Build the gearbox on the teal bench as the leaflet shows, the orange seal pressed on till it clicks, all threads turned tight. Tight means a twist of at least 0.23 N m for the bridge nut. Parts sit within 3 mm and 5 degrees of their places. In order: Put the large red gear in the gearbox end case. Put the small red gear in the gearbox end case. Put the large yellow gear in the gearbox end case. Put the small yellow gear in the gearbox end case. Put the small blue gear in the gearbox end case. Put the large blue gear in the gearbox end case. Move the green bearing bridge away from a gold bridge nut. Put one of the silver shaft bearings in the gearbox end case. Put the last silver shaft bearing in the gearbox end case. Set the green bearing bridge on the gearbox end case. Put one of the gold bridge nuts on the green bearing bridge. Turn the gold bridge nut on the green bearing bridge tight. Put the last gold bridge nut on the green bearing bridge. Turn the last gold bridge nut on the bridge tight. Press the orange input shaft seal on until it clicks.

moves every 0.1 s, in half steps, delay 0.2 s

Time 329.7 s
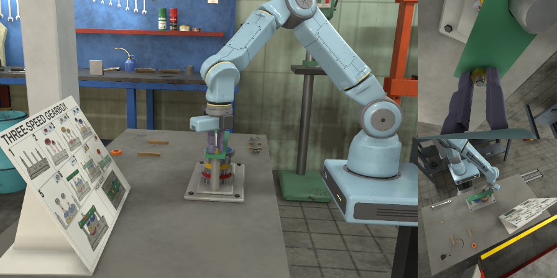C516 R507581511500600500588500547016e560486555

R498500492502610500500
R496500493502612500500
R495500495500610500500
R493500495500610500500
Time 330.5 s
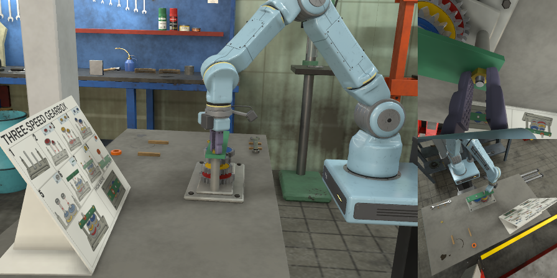C516 R506581508500600500538500408016e564482539

R491500504500612500500
R493500504502610500500
R493500506502612500500
R494500508502612498500
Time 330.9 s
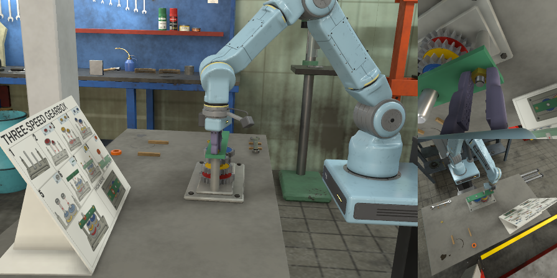C516 R504581508500600500457499410016e566481532

R496500509500612498500
R498500509500606500500e507502478
R500500508502590500500
R502500508502572500500
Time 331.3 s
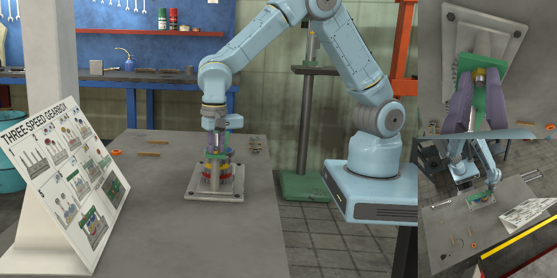C516 R503581509500600499407500463016e568482525

R501500506500554500500
R503500503500538498500
R502500502500522498500
hold
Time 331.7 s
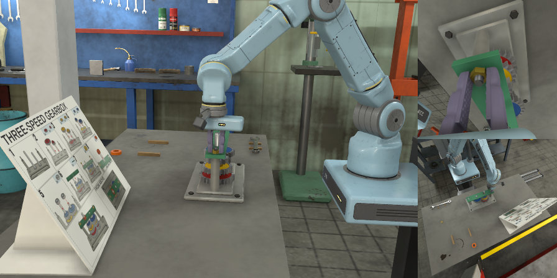C516 R503581510499600500402499519017e569482521

hold
R500500500500502500510
R498500500500502500509
hold
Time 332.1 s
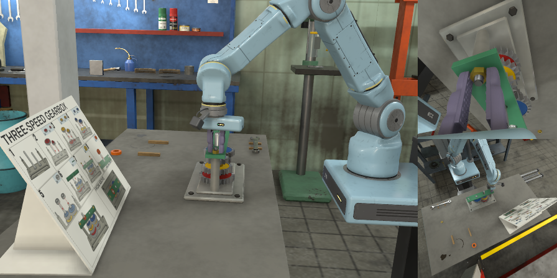C516 R503581511500600500403500525018e569482521

hold
hold
hold
hold
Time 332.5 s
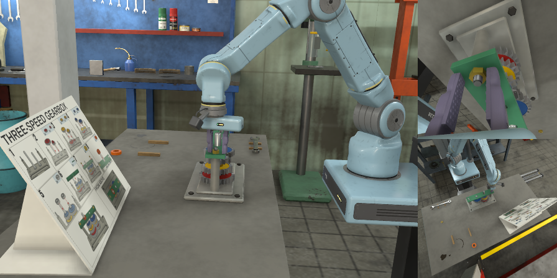C516 R503581511500600500403500525027e569482521

hold
R498500500
R494494501
R494476501
R497460507
R499452533
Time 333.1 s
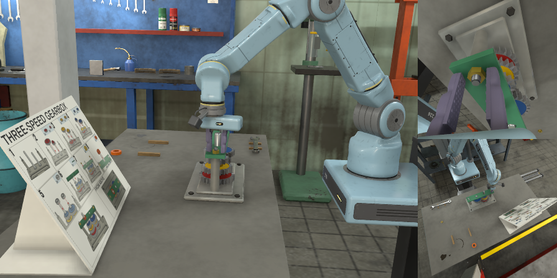C516 R502580511500600500403500525027e569483521

R499456566
R498466593
R501480602
R500492609
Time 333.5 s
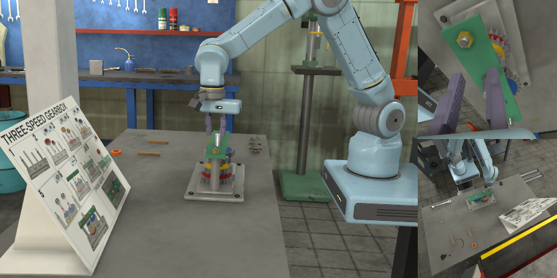C516 R502570521500600500403500525027e572479525

R500498609
R501506611
R498512607
R496518608
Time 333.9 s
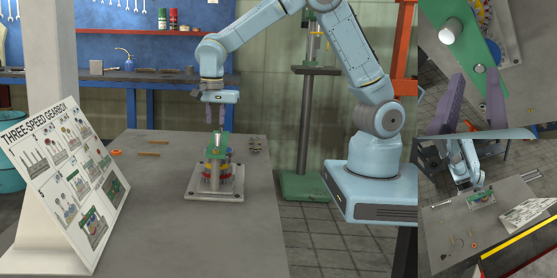C516 R502568544500600500403500525027e573476535

R496522610500502500503
R498526607
R495530606
R495530604
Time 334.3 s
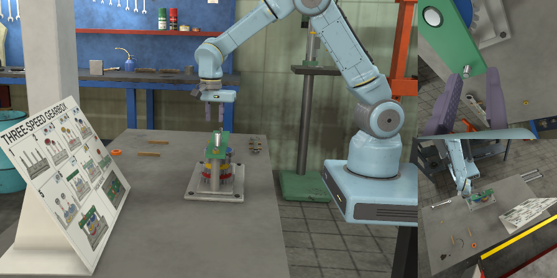C516 R502572565500600500403500526030e569478545

R494532602
R495534604
R495534606
R495532606
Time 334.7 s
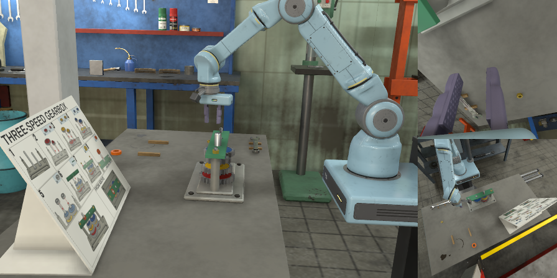C516 R501579591500600499403500526030e563484557

R495532606e479540568
R495534604e481542570
R497536603e481548568
R496538601e482552566
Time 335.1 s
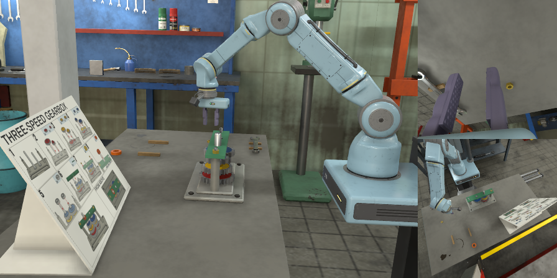C516 R500587614500600500403500526030e557492571

R496540601e484558567
R497544595e488562564
R498548582
R500546562
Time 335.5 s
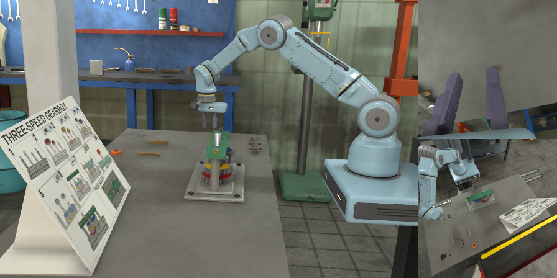C516 R500595636500600500403501526030e553504586

R502540543
R501522520
hold
hold
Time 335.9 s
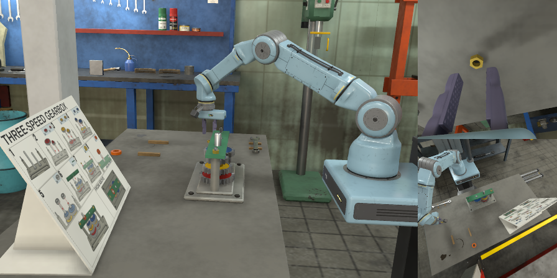C516 R500604648500600499403501526030e551516596

hold
R500504498500488500500
R501506496500476500500
R503510497500468500500
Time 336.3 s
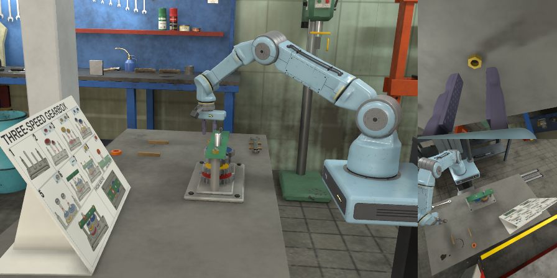C516 R500604648500600500403500525030e551516597

R503508497500466500500
R503508497500466500500
R503508495500466500500
R503510495500468500500
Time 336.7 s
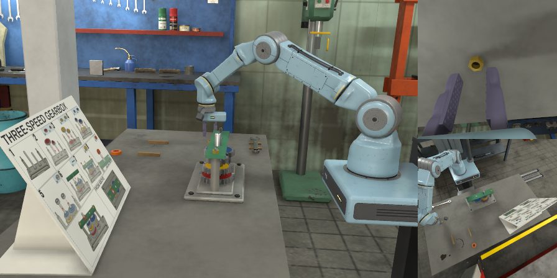C516 R500606648500600500400500501030e552516598

R501510496500468500500
R503510495500466500500
R503512497500466502500
R504516499500474502500
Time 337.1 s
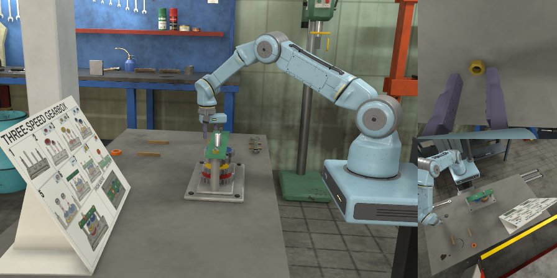C516 R501608647501600500403500476030e553516599

R506518499500482500500
R504514499500490500500
R502504500500496500500
R500500500
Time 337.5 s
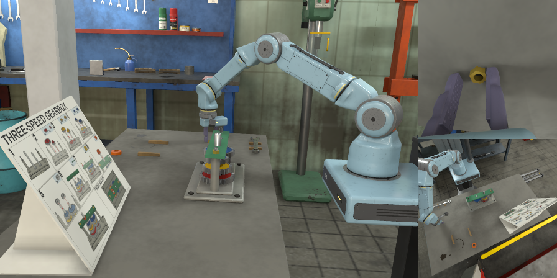C516 R502612646500600500409500459030e554516601

R500500500500500500479
hold
R500500500
hold
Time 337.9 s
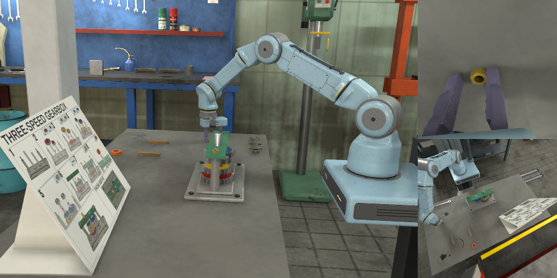C516 R502612646500600500409500458026e554517601

hold
hold
hold
hold
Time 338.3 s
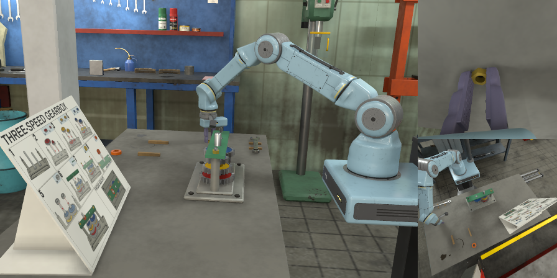C516 R502612646500600500409500458016e554517601

R500476492500496500500
R502454481500488500500
R504448464500466500500
R507458451500442500500
R509462439500424500500
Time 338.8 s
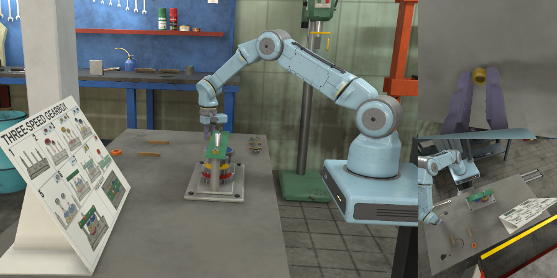C516 R502607644500600500411500455016e555513600

R511464430500412500500
R511466430500404500500
R509468432500404498500
R507470433500402500500
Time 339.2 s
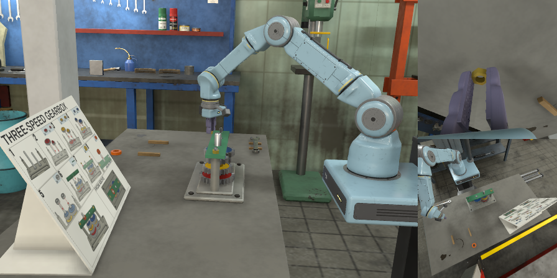C516 R504598632500600500447500415016e561502595

R508472435500402500500
R511470438500404500500
R508470437498402500500e531472499
R509472439498404500500e529476500
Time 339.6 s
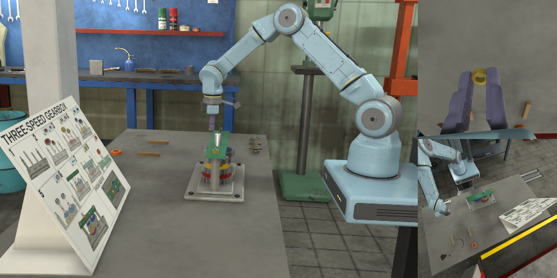C516 R505592617500600501517501401016e567493592

R509472441500402500500e526478496
R509470439500404500500
R508468437500404498500
R510468434498404498500
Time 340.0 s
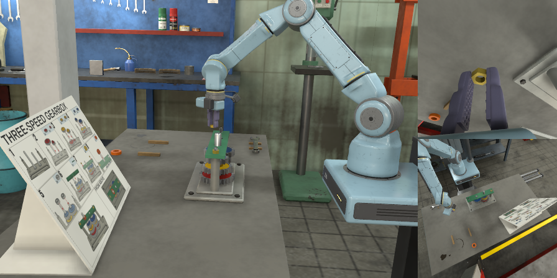C516 R507586604500600501579500439016e573488591

R509466430498404500500
R511466430498406500500
R509466430500412500500
R509472432500428500500
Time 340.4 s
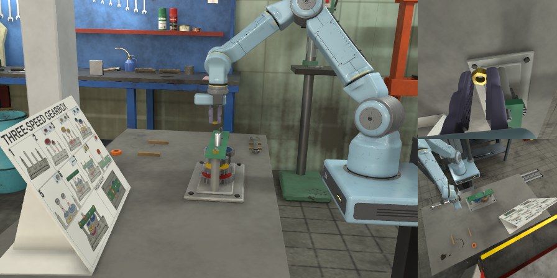C516 R509578589500600500600500507016e577483589

R510476434500446500500
R509486442498470498500
R506494454
R502500475500500500500
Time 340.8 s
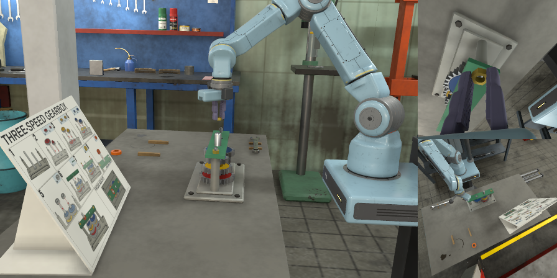C516 R511572574500600501581500558016e580480585

hold
R500500500500500500500
hold
R500502500
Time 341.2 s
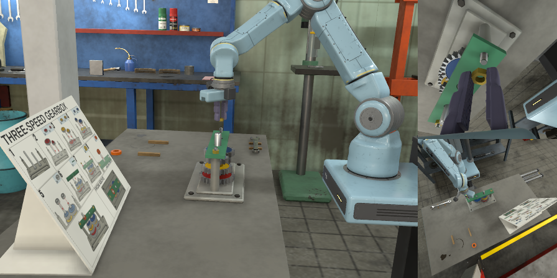C516 R512571568500600500578500562016e580479582

R502516502
R502528502
R502528502
R500520502
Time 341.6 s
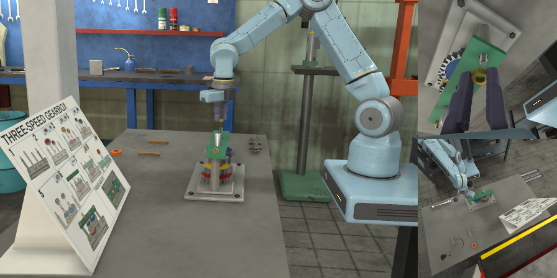C516 R512573568500600500578500562016e579479583

R500512502
R500510500
hold
R500502500
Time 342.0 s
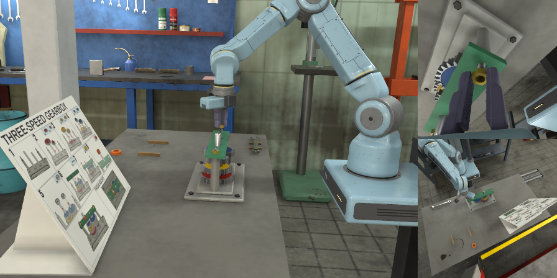C516 R512577568500600500578500562016e578481584

hold
hold
R500504500
R500506500
R500508498
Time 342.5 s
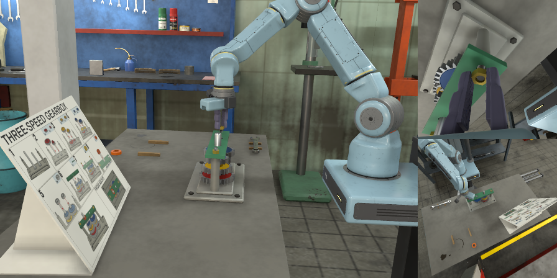C516 R512578568500600500578500562016e577481584

R500508498500508500500
R499506496500544500500
R501506494500584500500
R498506492500604500500e495492470
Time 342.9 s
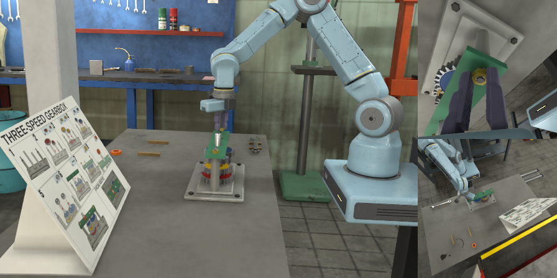C516 R513579568500600500582500557016e577481584

R498506492500612500500e493492469
R494506491502614500500e492492465
R492506492502614500500
R490506494500614500500
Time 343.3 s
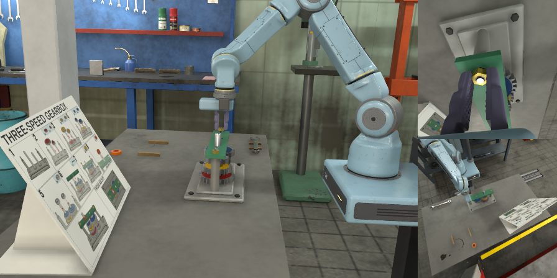C516 R513579567500600500599500483016e576479578

R488506494500614500500
R489506496502614500500
R487506497502616500500
R485506499502620500500
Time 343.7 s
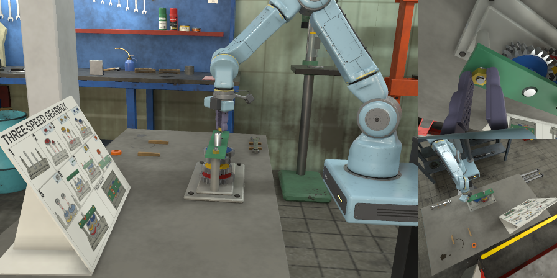C516 R512579565500600500553500415016e575477570

R486506501500620500500
R487506505500618502500
R487506507502618502500
R490506509502618500500
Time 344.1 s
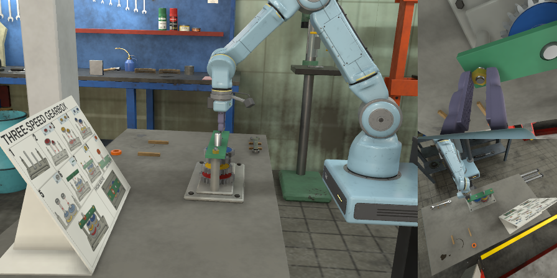C516 R511579565501600500478500402016e573477562

R490506510500618500500
R492506510500618500500
R494506512502618500500e490504476
R496506511502620500500
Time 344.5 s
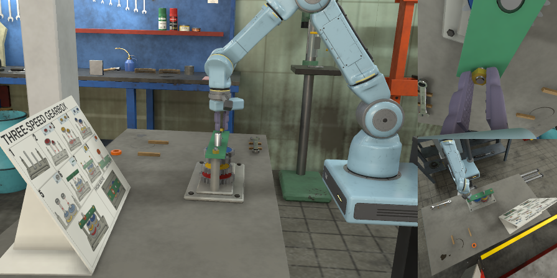C516 R509579566501600500406500465016e571477555

R499506513502620502500
R502506510502620502500
R504506509502620500500
R504506507500618500500
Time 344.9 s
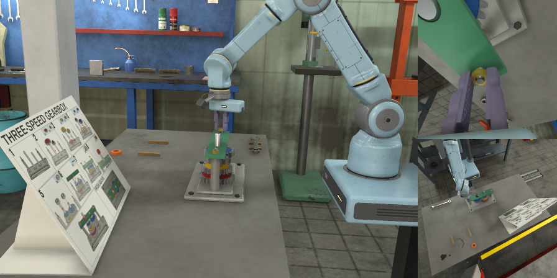C516 R509579567500600500414500551016e570477549

R505506505502618500500
R505506503502592500511
R502506502502546500500
hold
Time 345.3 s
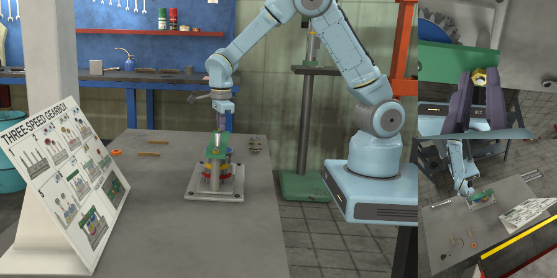C516 R510579568501600500482500598016e568479541

hold
R496502501498474500500
R491500506498426500500
R487500505500394502500
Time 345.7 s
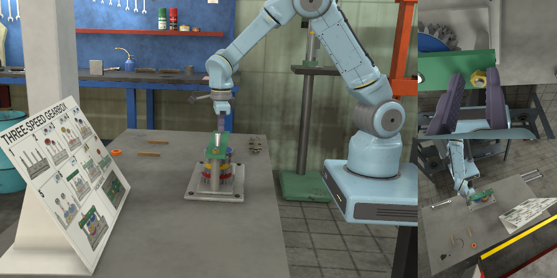C516 R511580569501600500491500600027e568479538

R489498498500382502500
R490498492500380500500
R491498490500382500500e505496540
R495500487500382500500
